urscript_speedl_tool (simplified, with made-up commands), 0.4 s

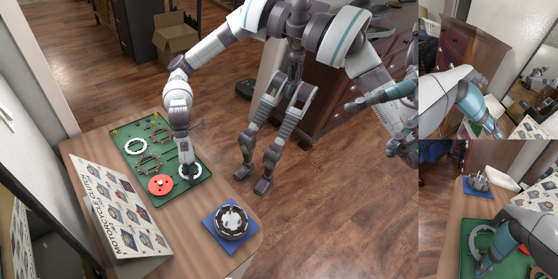R -43 878 627, 7 100 0, 10 -1 -99, 79, tips 21 -10 153, 21 125 154, 9 54 93. L 381 342 382, -82 54 -19, -17 9 98, 119, tips 21 13 152, 30 -130 154, 6 -130 154. Base. Camera 899, 4 73 68, 100 -5 0

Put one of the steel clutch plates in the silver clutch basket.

right: speedl(in_tool([0.000, 0.000, 0.000, 0.00, 0.00, 0.00]), a=5)
right: rq_move(103)
right: set_thumb([0.001, 0.013, -0.001])
right: set_index([0.000, -0.011, -0.001])
right: set_middle([0.000, 0.000, 0.000])
left: speedl(in_tool([0.000, 0.000, 0.000, 0.00, 0.00, 0.00]), a=5)
left: rq_move(0)
left: set_thumb([0.000, 0.000, 0.000])
left: set_index([0.000, 0.000, 0.000])
left: set_middle([0.000, 0.000, 0.000])
set_base([0.000, 0.000, 0.000])
